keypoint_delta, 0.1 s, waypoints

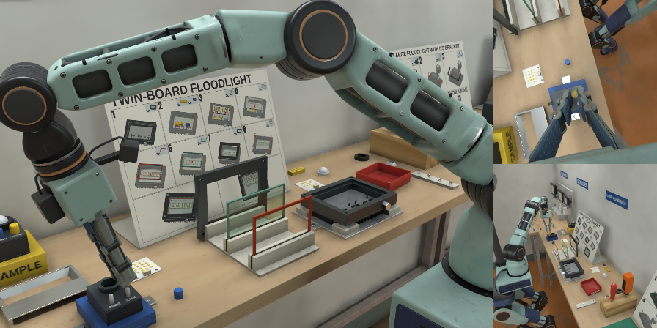R -185 387 602, 24 95 20, 63 0 -78, 13. Base. Camera 483, 0 35 94, 100 0 0

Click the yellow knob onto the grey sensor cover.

R501502501508500490492500510 B500500500
